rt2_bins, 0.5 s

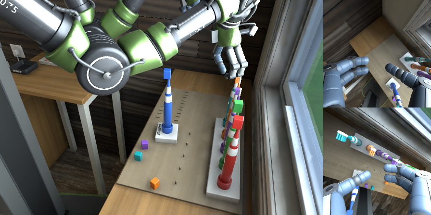R 600 76 282, 16 -15 -98, 35 -92 20, 26, tips 0 -22 129, 12 21 130, -12 21 130. L 528 304 348, 27 35 -90, 57 -81 -15, 33, tips 0 25 129, 12 -25 130, -12 -25 131. Base. Camera 446 -545 623, -4 80 -60, 100 5 1

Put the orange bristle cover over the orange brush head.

0 62 79 79 140 127 153 202 128 128 128 128 128 128 128 128 128 128 128 128 128 128 128 188 128 128 128 128 128 128 128 128 128 128 128 128
